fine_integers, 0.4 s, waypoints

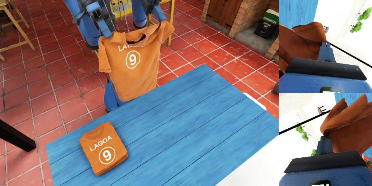R 557 -199 1326, 90 0 -44, -43 17 -89, 3. L 556 68 1306, 90 0 -43, 43 18 89, 2. Base. Camera 1126 -366 1676, -56 27 -79, 52 85 -7
55705,-19923,132624,-13727,16391,-8611,331,55630,6848,130614,13683,16376,8607,240,0,0,0

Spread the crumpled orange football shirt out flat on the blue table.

55929,-19897,132545,-13740,16394,-8623,49,55857,6886,130513,13692,16385,8606,179,-7779,-2216,-88
